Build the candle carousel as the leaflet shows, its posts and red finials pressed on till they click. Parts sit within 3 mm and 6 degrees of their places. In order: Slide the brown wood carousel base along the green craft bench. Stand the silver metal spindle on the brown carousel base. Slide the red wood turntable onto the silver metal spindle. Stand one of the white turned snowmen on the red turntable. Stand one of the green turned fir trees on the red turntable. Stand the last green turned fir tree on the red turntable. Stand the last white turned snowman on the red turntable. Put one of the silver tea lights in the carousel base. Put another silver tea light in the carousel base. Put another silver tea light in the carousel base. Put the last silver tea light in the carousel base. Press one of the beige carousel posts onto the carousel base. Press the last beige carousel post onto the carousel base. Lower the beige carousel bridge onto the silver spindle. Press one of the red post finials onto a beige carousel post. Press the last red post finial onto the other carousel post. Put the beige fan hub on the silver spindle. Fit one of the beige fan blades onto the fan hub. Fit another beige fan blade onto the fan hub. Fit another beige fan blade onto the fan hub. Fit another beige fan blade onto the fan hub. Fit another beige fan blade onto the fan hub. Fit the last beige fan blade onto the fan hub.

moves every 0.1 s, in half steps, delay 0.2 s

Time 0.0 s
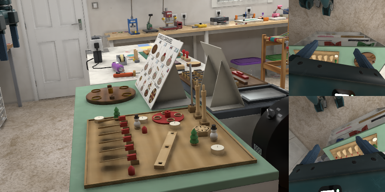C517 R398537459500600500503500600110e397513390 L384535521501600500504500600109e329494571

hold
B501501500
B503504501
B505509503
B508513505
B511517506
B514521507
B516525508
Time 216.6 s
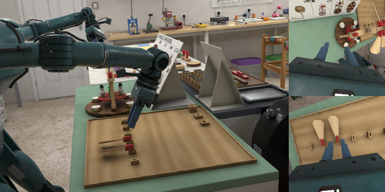C517 R483596478457590492485501599024e447529439 L450561628532582453467463413048e359532657

R483534497
R488530498
R488526498
R489522499
R493514501
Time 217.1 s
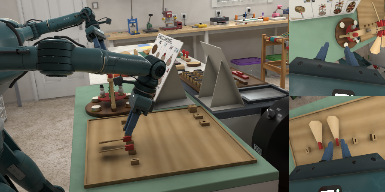C517 R479603478457590492485501599024e446533437 L450561628532582453467463413048e359532657

hold
R500500500
R501498498500500500476
hold
R500500500
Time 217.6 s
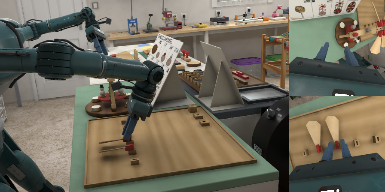C517 R478605478457590492485501599024e446533437 L450561628532582453467463413048e359532657

hold
hold
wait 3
R500498500
R500494500
R500478500e498480499
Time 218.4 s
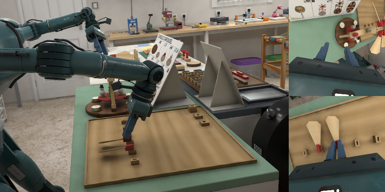C517 R478605478457590492485501599007e446533437 L450561628532582453467463413048e359532657

R501458503500502500500
R497434517500508500500
R492420535500518500500
R487418557500526500500
R482424573501532503500
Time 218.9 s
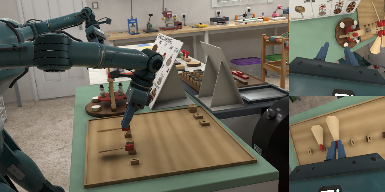C517 R477592481457590495492501600007e445526436 L450561628532582453467463413048e359531657

R482436582501536503500
R483446584501538503500
R482454582502538501500e503472523
R483460580502538501500
R484462578502538501500
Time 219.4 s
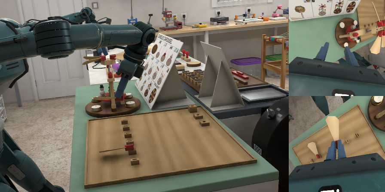C517 R473575503457590510525501597007e446519441 L450561628532582453467463413048e359532657

R484462578502538501500
R486464575502538501500
R486464575502536501500
R487464573502536501500
R487464573502538501500e496470523
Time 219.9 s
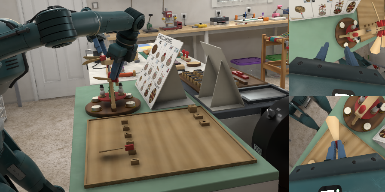C517 R468565523462589525557501582007e447514447 L450561628532582453467463413048e359532657

R487464573502538501500
R487464573503538499500
R487464576503538499500
R486462577502538501500
R486460582502538501500
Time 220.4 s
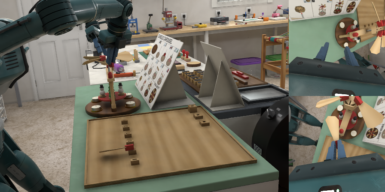C517 R465554545475589538584500555007e446506455 L450561628532582453467463413048e359532657

R485462583503536499500e485458551
R484466590503536499500
R483474596502538501500
R484492599502534501500
R486512591501528498500
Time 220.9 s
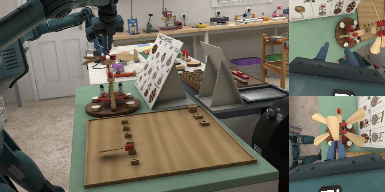C517 R460546570489588546597500523007e442496471 L450561628532582453467463413048e359532657

R491526566501518498500
R496528537
R499520513
hold
R500502500
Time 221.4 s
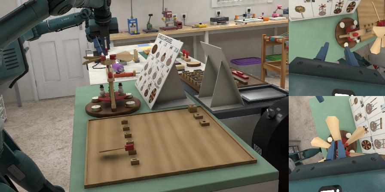C517 R458551582495588547599499512007e440497484 L450561628532582453467463413048e359532657

hold
hold
R502504501
R501510503
R499514502
R500514500
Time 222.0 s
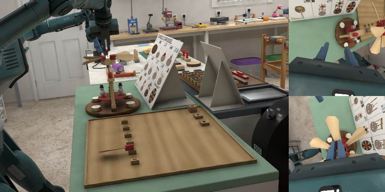C517 R459552582495588547599499513007e440497484 L450561628532582453467463413048e359532657

R501512498500502500500
R501510498
R501506498
hold
hold
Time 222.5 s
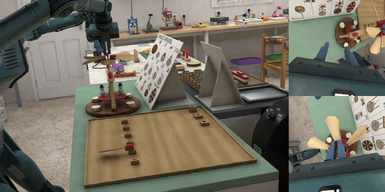C517 R459555582495588547599499512007e441498484 L450561628532582453467463413048e359532657

hold
R499508502497498501500
R499514502
R499512502497498501500
hold
hold
